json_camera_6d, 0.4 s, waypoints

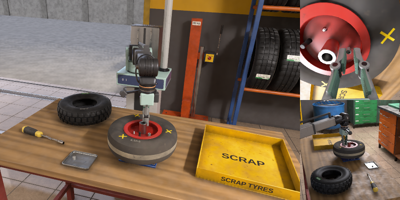R -19 87 950, -5 92 39, -5 -39 92, 14. Base. Camera 586, 5 -92 -39
{"arm": {"position": [-0.019, 0.087, 0.950], "rotation": [-0.997, -0.031, -0.064, -0.047, -0.393, 0.918], "gripper": 0.014}, "base": [0.000, 0.000, 0.000]}

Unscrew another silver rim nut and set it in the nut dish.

{"arm": {"position": [-0.019, 0.090, 0.949], "rotation": [-0.538, -0.356, 0.764, 0.841, -0.170, 0.513], "gripper": 0.014}, "base": [0.000, 0.000, 0.000]}
